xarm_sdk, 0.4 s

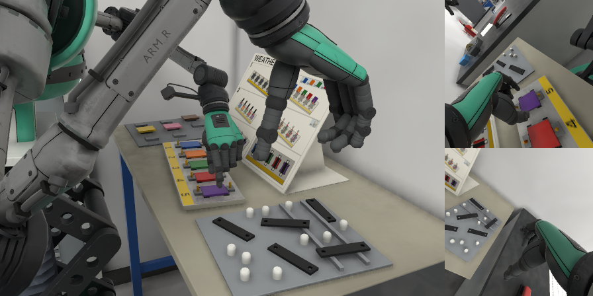R 321 -434 265, 0 0 -100, 100 0 0, 80, tips 15 -12 123, 17 106 124, 4 60 110, -12 65 115, -26 79 109. L 372 -53 56, 0 0 -100, 15 99 0, 35, tips 15 -12 124, 15 -81 126, 7 -43 74, -10 -40 66, -21 -39 60. Base. Camera 65 -768 413, 39 85 -35, 91 -41 0
right.set_servo_cartesian([320.8, -433.6, 265.1, -180.0, 0.0, 90.0])
right.set_gripper_position(707)
right.move_thumb(15.0, -12.0, 123.1)
right.move_index(17.3, 105.7, 123.9)
right.move_middle(4.4, 60.0, 109.5)
right.move_ring(-12.5, 64.6, 115.0)
right.move_little(-26.2, 78.6, 109.2)
left.set_servo_cartesian([371.9, -52.9, 55.8, 179.9, -0.3, 171.1])
left.set_gripper_position(310)
left.move_thumb(14.9, -12.2, 124.3)
left.move_index(15.4, -81.2, 125.7)
left.move_middle(6.6, -43.3, 73.9)
left.move_ring(-9.8, -40.4, 65.8)
left.move_little(-21.4, -38.9, 59.6)
base.move(0.0, 0.0, 0.0)

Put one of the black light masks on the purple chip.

right.set_gripper_position(632)
right.move_thumb(14.9, -12.0, 123.1)
right.move_index(15.6, 105.6, 124.2)
right.move_middle(6.4, 43.0, 74.5)
right.move_ring(-10.5, 39.6, 67.0)
right.move_little(-21.3, 38.9, 60.3)
left.set_gripper_position(313)
left.move_thumb(15.1, -11.8, 124.3)
left.move_index(15.5, -81.2, 125.7)
left.move_middle(6.6, -43.3, 74.0)
left.move_ring(-9.9, -39.9, 65.2)
left.move_little(-21.2, -38.9, 59.6)
base.move(-0.1, 0.0, 0.0)
